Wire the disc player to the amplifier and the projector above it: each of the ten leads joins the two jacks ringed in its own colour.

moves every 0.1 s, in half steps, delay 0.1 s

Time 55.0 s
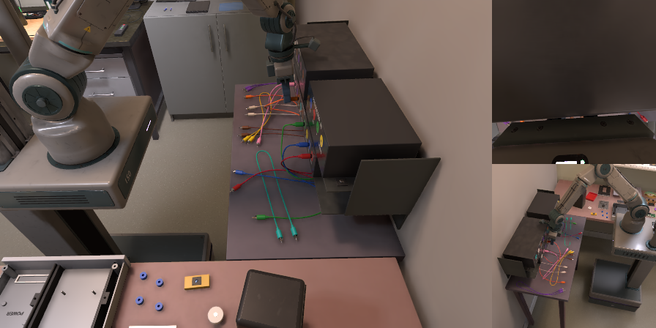C545 R528625445515599499499500400025e467508404

R440488548507582511503
R461496551506598513500e479500557
R471498550504602514500
R476500553502602513500
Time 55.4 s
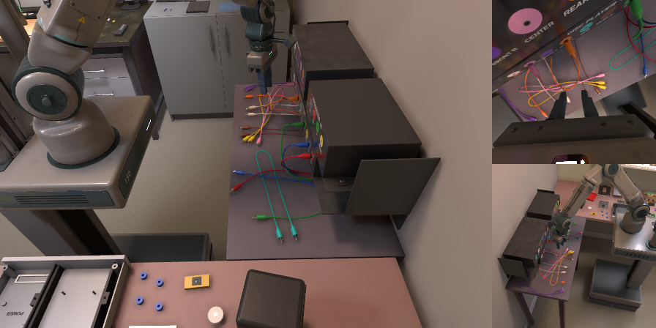C545 R512622455508600498450503414028e460504412

R481502553500602512500
R482504554497602512500
R482508552496602511500
R484518551492602509500
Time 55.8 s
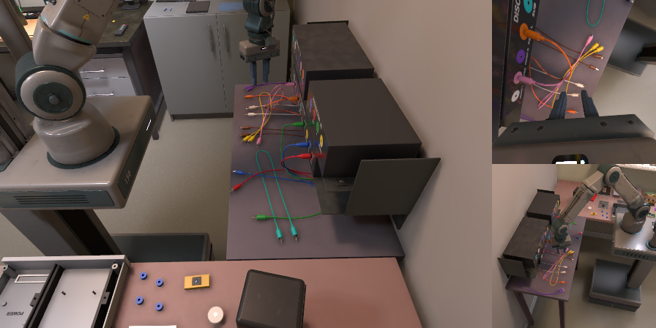C545 R508622465499600497408498461028e458507423

R485526547490602510500
R488536541487602511500
R490542533483602509500
R491550523482602508500
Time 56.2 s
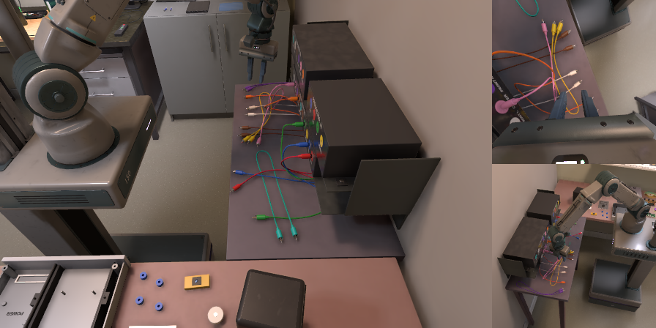C545 R505627476487599495409490541028e459515435

R493556517480598507500
R497568510480586507500
R498574503483570506500
R499564502491540504500
